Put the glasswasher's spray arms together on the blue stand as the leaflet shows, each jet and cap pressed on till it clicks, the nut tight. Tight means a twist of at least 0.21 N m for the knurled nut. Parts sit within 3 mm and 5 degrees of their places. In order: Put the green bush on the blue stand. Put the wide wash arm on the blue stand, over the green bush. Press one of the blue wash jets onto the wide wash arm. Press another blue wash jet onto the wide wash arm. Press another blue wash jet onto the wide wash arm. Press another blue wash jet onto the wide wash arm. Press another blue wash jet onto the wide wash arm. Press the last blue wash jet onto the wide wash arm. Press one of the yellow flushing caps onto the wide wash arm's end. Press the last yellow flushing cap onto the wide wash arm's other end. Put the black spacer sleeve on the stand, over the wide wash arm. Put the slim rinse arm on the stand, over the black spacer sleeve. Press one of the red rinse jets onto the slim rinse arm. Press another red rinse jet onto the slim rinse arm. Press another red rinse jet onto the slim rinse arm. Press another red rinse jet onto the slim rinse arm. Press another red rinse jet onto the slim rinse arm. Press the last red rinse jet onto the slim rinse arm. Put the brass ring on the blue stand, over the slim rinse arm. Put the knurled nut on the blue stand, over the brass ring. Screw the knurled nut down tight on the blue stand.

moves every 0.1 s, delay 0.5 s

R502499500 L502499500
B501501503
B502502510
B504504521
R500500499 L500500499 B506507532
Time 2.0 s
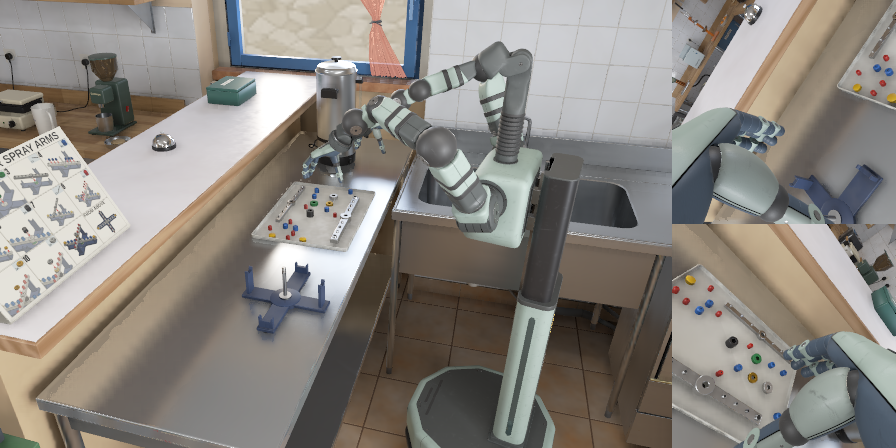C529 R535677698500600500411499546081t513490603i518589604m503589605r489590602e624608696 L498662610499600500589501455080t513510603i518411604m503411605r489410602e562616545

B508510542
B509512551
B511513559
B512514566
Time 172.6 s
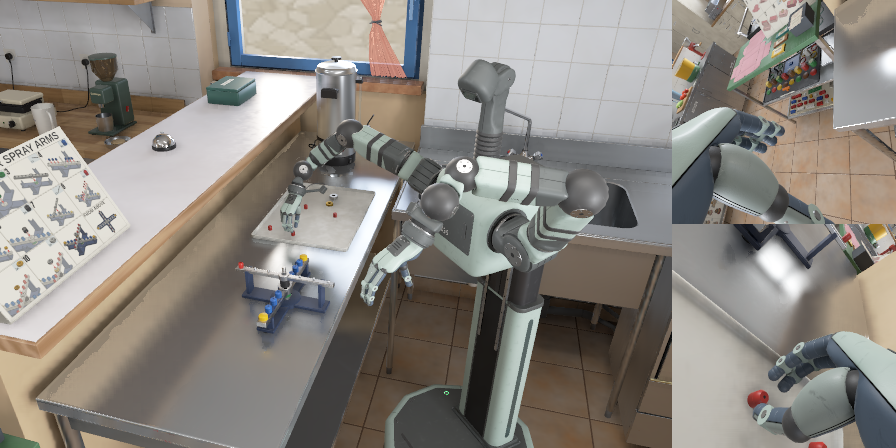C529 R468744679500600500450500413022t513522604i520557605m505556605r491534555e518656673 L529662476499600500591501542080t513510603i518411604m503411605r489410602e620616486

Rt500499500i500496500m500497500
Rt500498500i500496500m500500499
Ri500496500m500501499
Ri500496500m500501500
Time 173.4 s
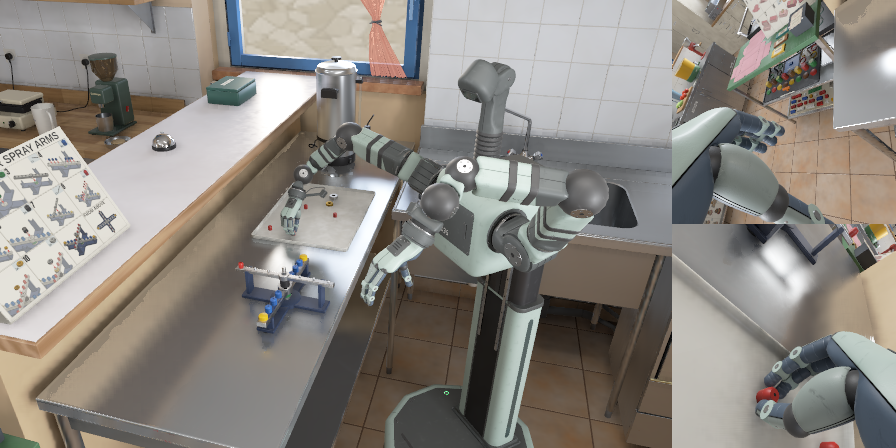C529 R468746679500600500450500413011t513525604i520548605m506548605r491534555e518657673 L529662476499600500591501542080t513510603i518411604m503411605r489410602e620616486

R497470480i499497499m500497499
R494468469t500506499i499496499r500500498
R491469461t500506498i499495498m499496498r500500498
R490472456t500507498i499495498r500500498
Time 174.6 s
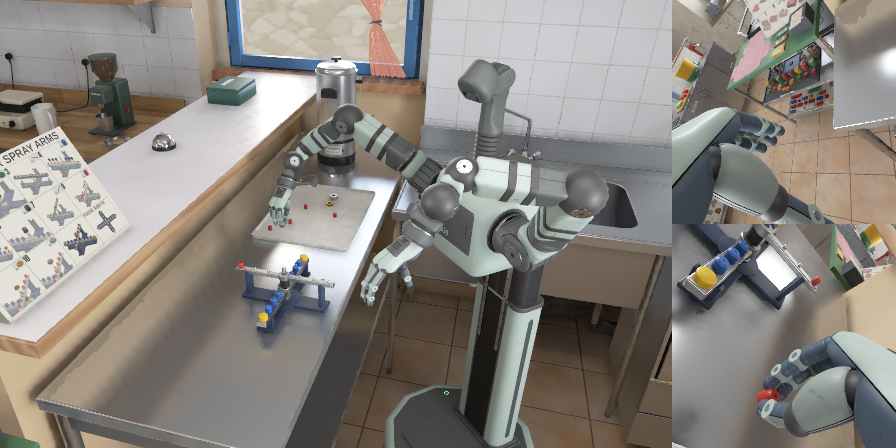C529 R461723652499600501450500413007t512526604i520545605m505547605r491534551e516635652 L529662476499600500591501542080t513510603i518411604m503411605r489410602e620616486

R488493450
R488495450
R489496452
R491499458
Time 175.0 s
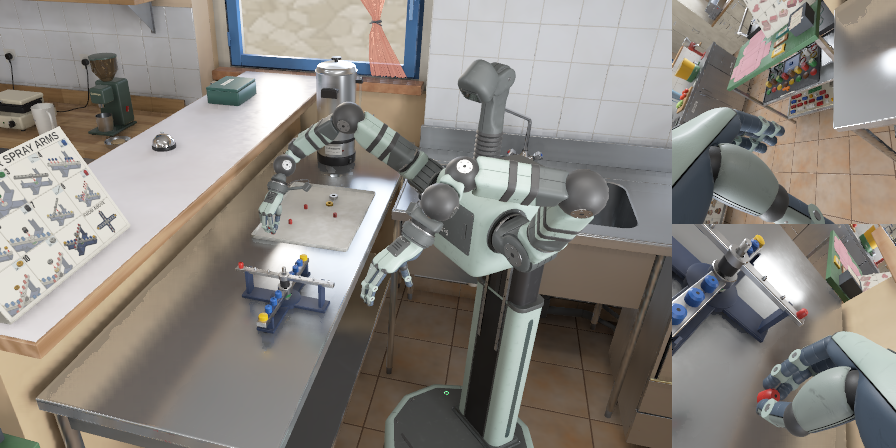C529 R455717628499600500450500413007t512527604i520546605m505548605r491535549e516630636 L529662476499600500591501542080t513510603i518411604m503411605r489410602e620616486

R492501464
R494505474500500500500
R497506483
R499505492
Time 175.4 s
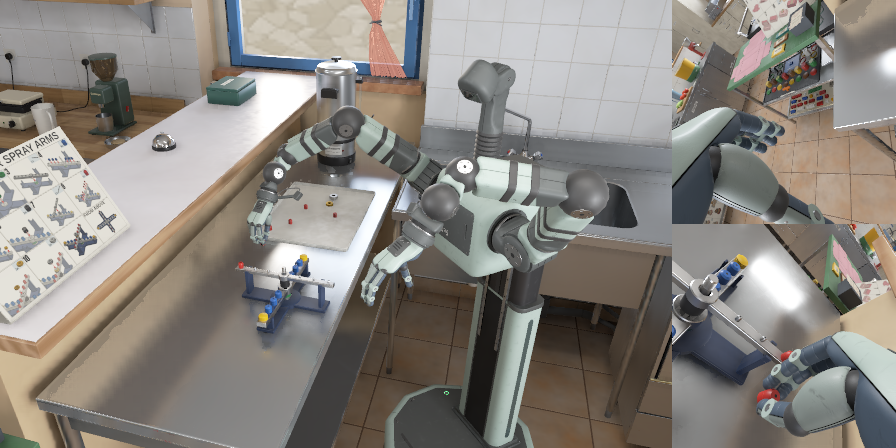C529 R449714606499600500450500413007t512527604i520546605m505548605r491536548e515631625 L530662476499600500591501542080t513510603i518411604m503411605r489410602e620616486

hold
hold
R501499501
R502500500
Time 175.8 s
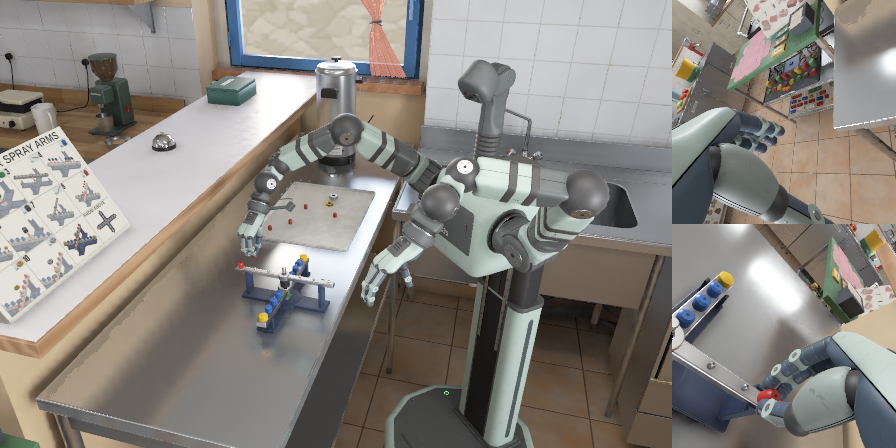C529 R445716593500600501450500413007t512527604i520546605m505548605r491536548e513634619 L530662476499600500591501542080t513510603i518411604m503411605r489410602e621616486

R504503498
R506506497
R505509498
R503509500
R501507501
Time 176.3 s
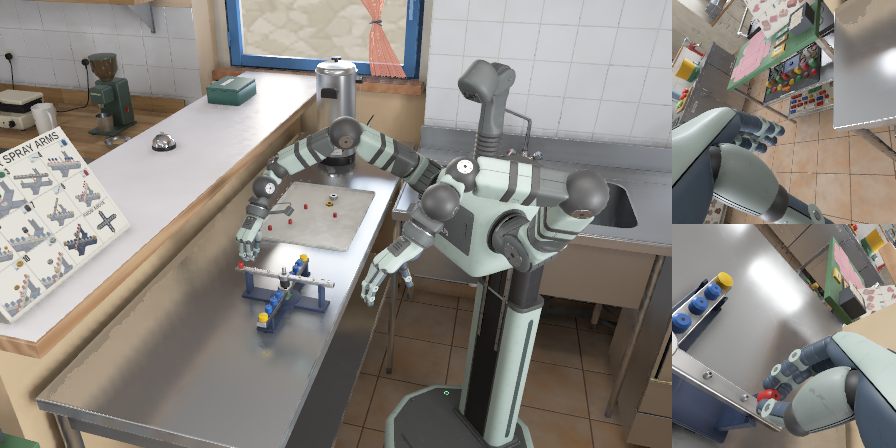C529 R445717591499600500450500413007t512527604i520546605m505548605r491536548e513634619 L530662476499600500591501542080t513510603i518411604m503411605r489410602e621616486

R500505501
R501504500t500508498
R501503500
R502503500
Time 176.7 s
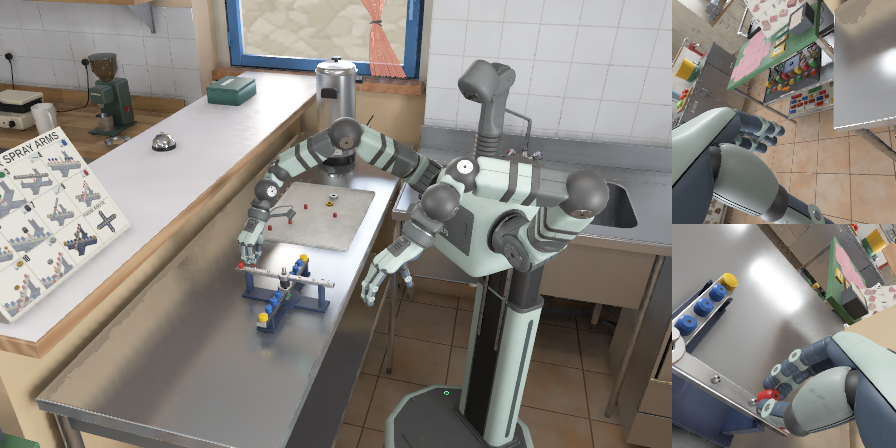C529 R446719590499600500450500413007t512527604i520546605m505548605r491536548e513635617 L530662476499600500591501542080t513510603i518411604m503411605r489410602e621616486

R501502501
R501501501
hold
hold
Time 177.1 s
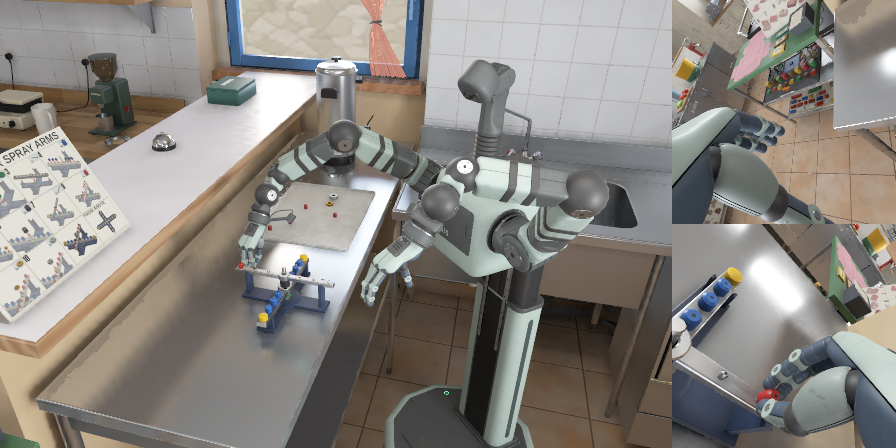C529 R446722590499600500450500413007t512527604i520546605m505548605r491536548e512636617 L530662476499600500591501542080t513510603i518411604m503411605r489410602e621616486

Rt500504499i500498499m500498499
Rt500499500i500499500m500499500
Ri500501500m500501500
hold
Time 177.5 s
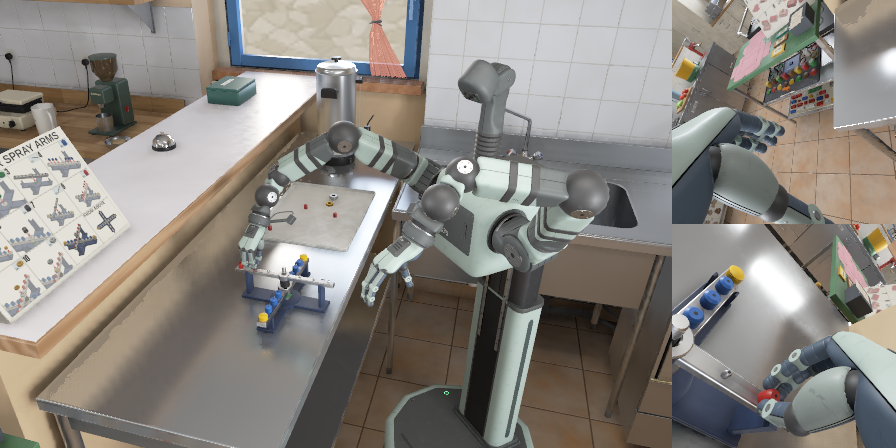C529 R446723590499600500450500413007t512527604i520545605m505548605r491536548e512637617 L530662476499600500591501542080t513510603i518411604m503411605r489410602e621616486

Rt500499500i500502500m500502500
Ri500502500m500502500
Rt500495500i500506500m500506500
Rt501496500i500508500m500506500r500499504
Rt501497500
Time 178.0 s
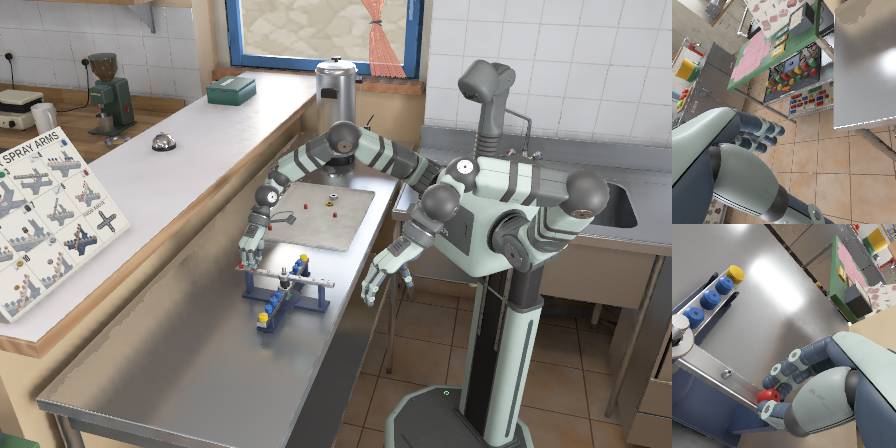C529 R446723590499600500450500413009t512525605i520546605m505548605r491536548e512637617 L530662476499600500591501542080t513510603i518411604m503411605r489410602e621616486

Rt501501500i500505500r500499505
R501496500r500499504
R501490500r500499503
R499488497r500500502
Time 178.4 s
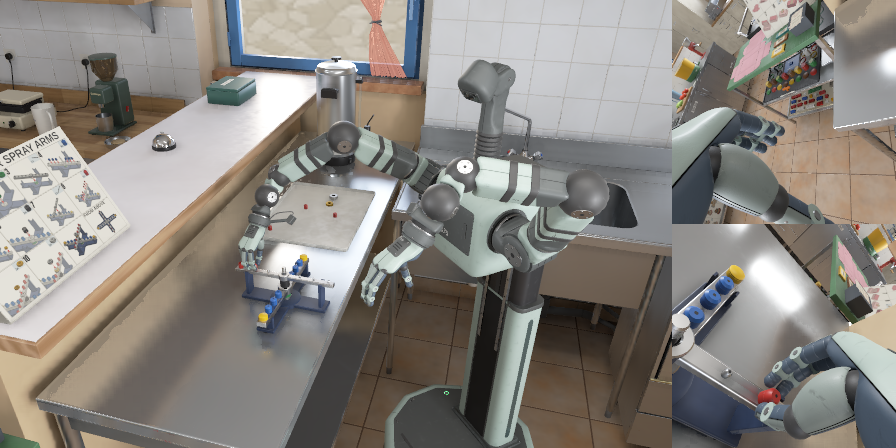C529 R446723590499600500450500413016t512523605i520550605m505552605r491536548e512637617 L530662476499600500591501542080t513510603i518411604m503411605r489410602e621616486

R495491492
R493497490r500500501
R497503494
R500506499
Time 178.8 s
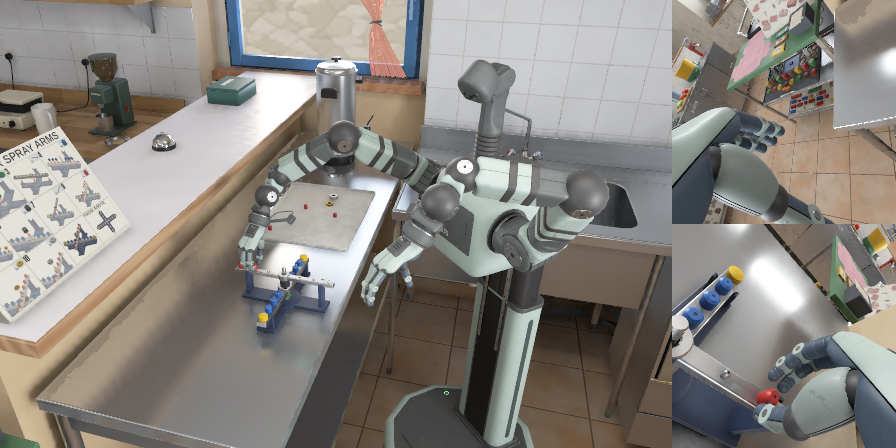C529 R446722590499600500450500413021t513522605i520556605m505556605r491534554e512637617 L530662476499600500591501542080t513510603i518411604m503411605r489410602e621616486

R501506501
R501507501
R500507502
hold
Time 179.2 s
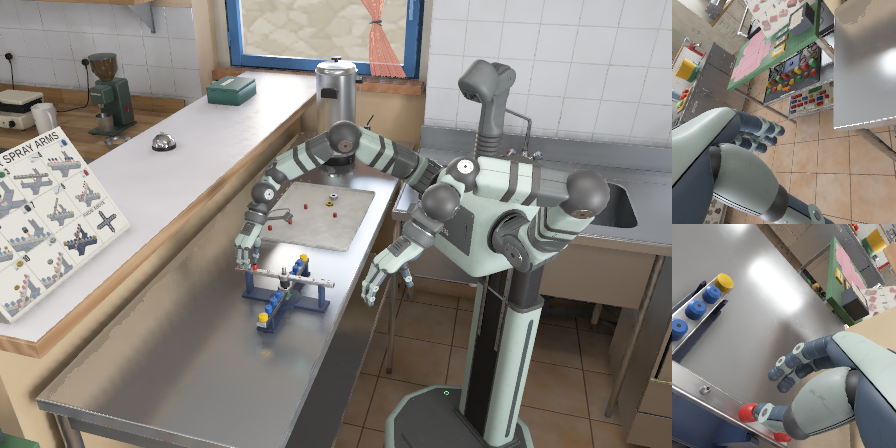C529 R444720587500600500450500413021t513523605i520556605m505556605r491534555e512637617 L530662476499600500591501542080t513510603i518411604m503411605r489410602e621616486

hold
R501507501
R501504501
R501499502
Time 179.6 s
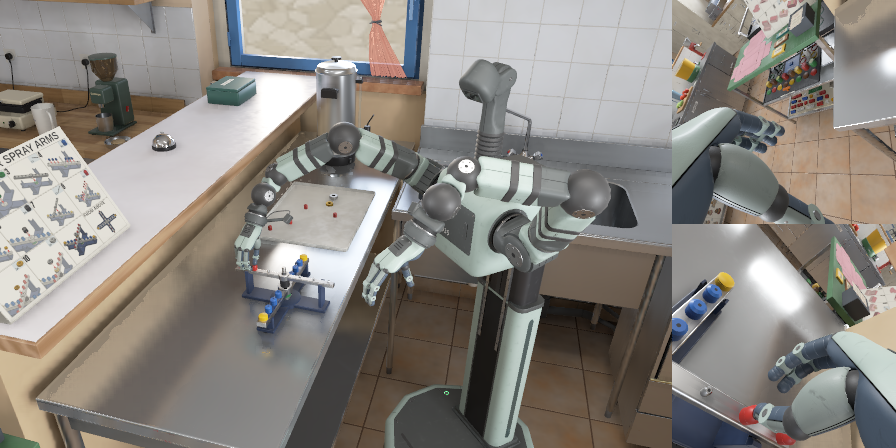C529 R444720587499600500450500413021t513522604i520556605m505556605r491534555e512638616 L530662476499600500591501542080t513510603i518411604m503411605r489410602e620616486

R501493504
R501485509
R502481519t500499500m500501500
R503483531500501500500
R502488542500502500500
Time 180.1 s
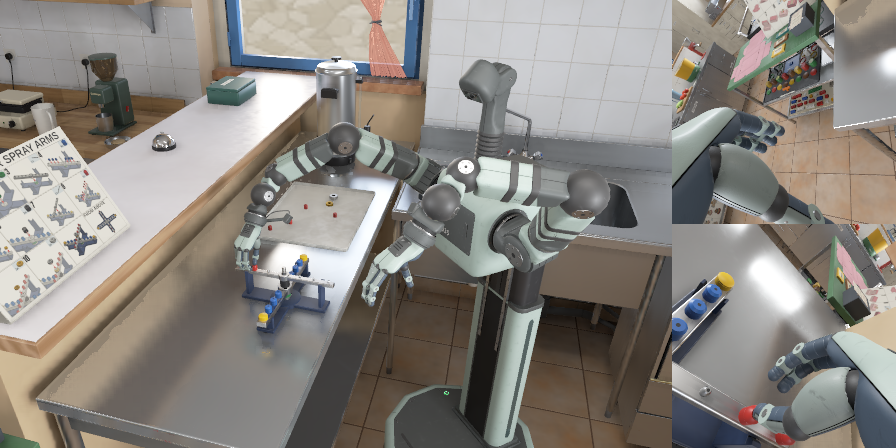C529 R444720587500600501450501413021t513522604i520556605m505556605r491534555e512638616 L530662476499600500591501542080t513510603i518411604m503411605r489410602e620616486

R501492552500504500500
R501497556500504500500
R501501558500504500500
R502503557500504500500
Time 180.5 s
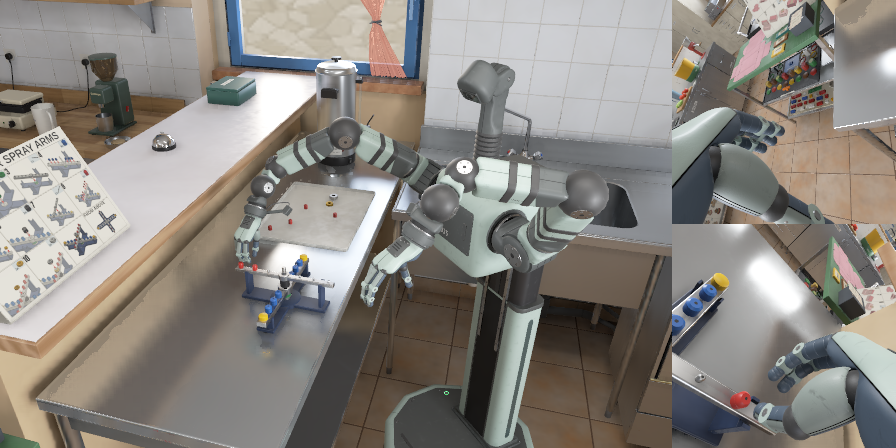C529 R444714594499600501450500414022t513522604i520556605m505556605r491534555e513633621 L530662476499600500591501542080t513510603i518411604m503411605r489410602e621616486

R502504557500504500500
R502506557500504500500
R501508557500504500500
R501509557500505500500
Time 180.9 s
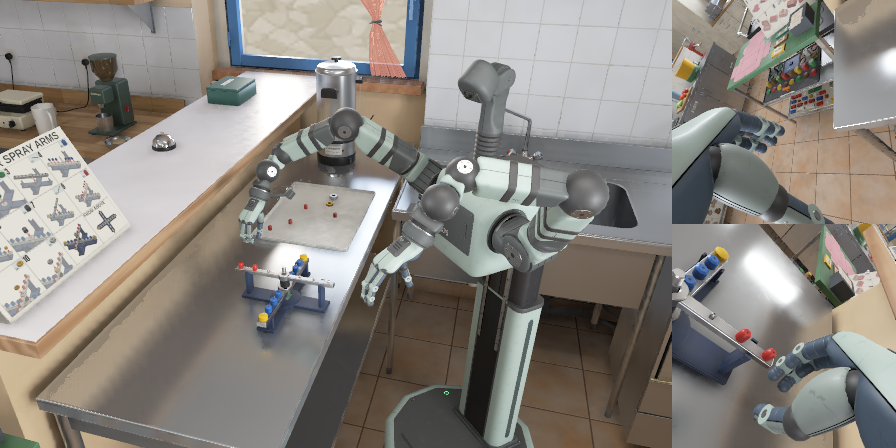C529 R445712613499600501445500416022t513522604i520556605m505557605r491534555e514631629 L530662476499600500591501542080t513510603i518411604m503411605r489410602e621616486

R502511556500505500500
R502512554500504500500
R502513555500504501500
R501515555500504501500
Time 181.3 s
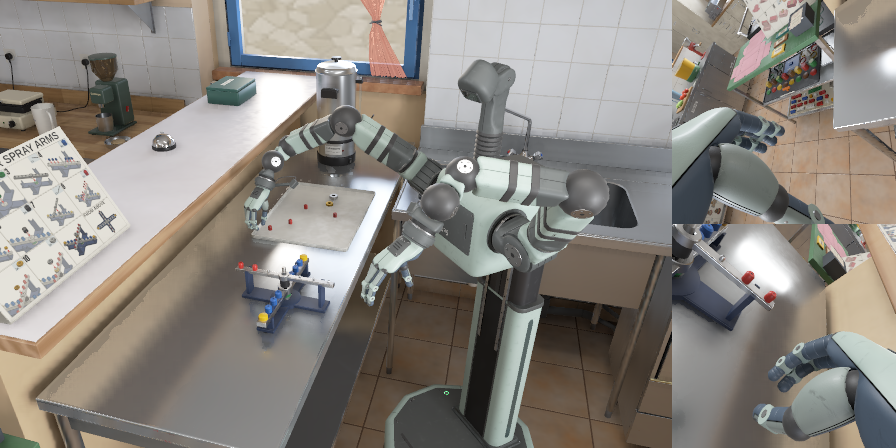C529 R445715637500600500441500419022t513522604i520556605m505557605r491534555e514634643 L530662476499600500591501542080t513510603i518411604m503411605r489410602e621616486

R501517552500504500500
R502519547500504500500
R502520540500504501500
R502519530501503501500
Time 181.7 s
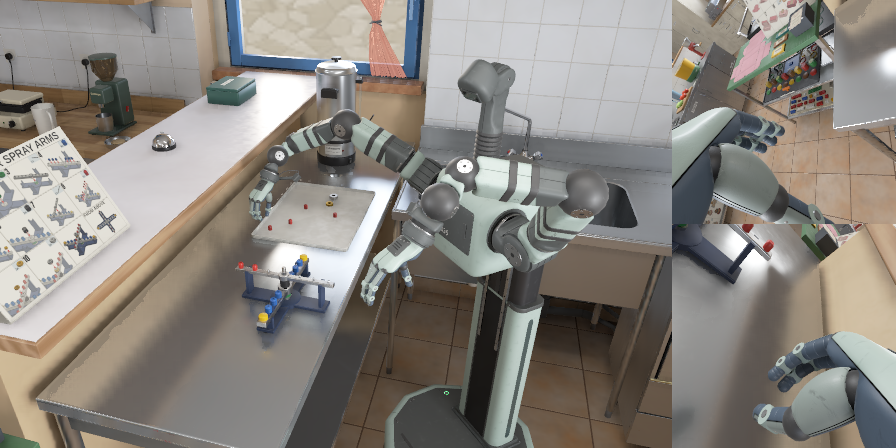C529 R446721664500600500435500424022t513522604i520556605m505557605r491534555e515645662 L529662476499600500591501542080t513510603i518411604m503411605r489410602e620616486

R502517518
R501512509500501500500
R501505503
hold
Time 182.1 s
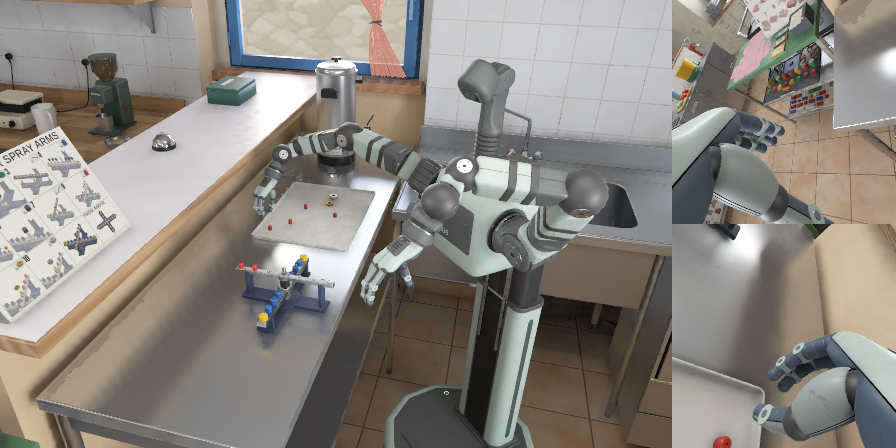C529 R446729684499600500431499428022t513522604i520556605m505557605r491534555e519662676 L529662476499600500591501542080t513510603i518411604m503411605r489410602e620616486

hold
hold
hold
hold
